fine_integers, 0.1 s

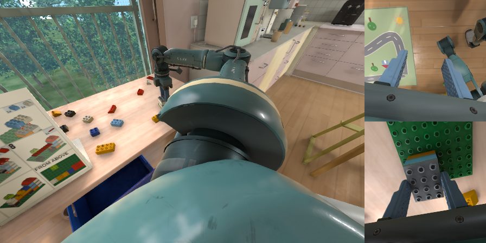R 327 -577 64, 1 0 -100, -76 65 0, 46. L 391 188 221, 1 0 -100, -66 -75 0, 54. Base. Head -71 45. Camera 54 -74 433, 23 -67 -70, -95 -32 0
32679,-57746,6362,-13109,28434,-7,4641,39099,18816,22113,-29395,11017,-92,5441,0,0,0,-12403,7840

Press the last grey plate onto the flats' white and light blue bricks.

32687,-57749,3962,-13102,28482,72,3642,39229,18627,22084,-29378,11008,-42,5441,5,5,3,-12396,7840
